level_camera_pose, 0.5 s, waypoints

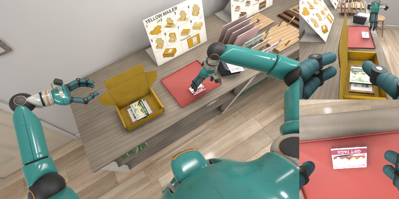R 220 703 456, -1 100 -1, -89 -2 -46, 99, tips 0 -59 146, 12 58 147, -12 57 147. L -300 509 334, 78 42 46, 50 2 -87, 36, tips 0 27 146, 12 -26 147, -12 -26 147. Base. Camera 1609, -9 88 47, 99 11 0
R555676364499600499411498454099t500500500i500500500m500500500 L425627334578542546550502413036t500500500i500500500m500500500 B500500500

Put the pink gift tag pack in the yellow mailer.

R552691370499600499411499454101m500501500
